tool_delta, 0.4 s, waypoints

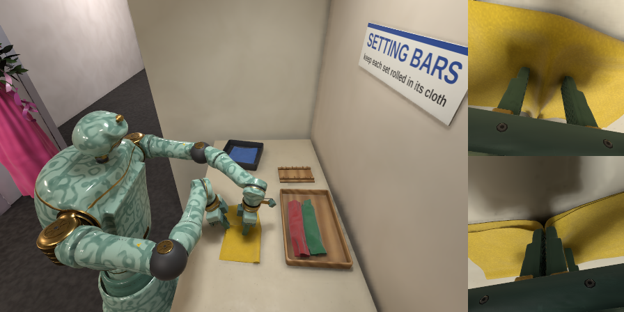R -71 753 602, 36 93 -1, 2 0 100, 4. L 1 766 599, -20 98 0, -1 0 -100, 40. Base. Camera 786, -3 57 82, 100 5 0

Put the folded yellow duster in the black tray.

R500500500500500500498 L501500500500500500492 B500500500
